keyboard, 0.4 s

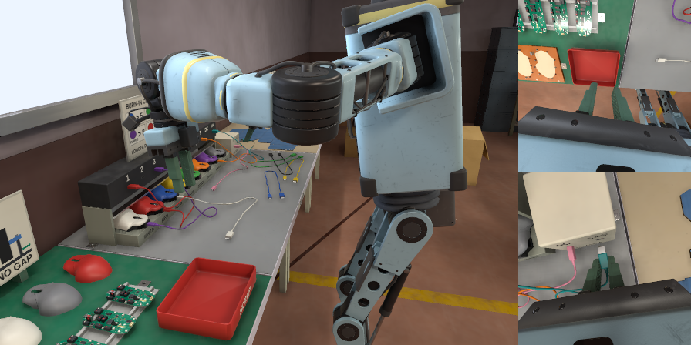R -62 457 1688, -41 91 11, 25 0 97, 14. L -155 279 695, 13 99 -6, 41 0 91, 28. Base. Camera 526, 0 35 94, 100 1 0

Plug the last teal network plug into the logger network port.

R> a11 f10 w2 x14
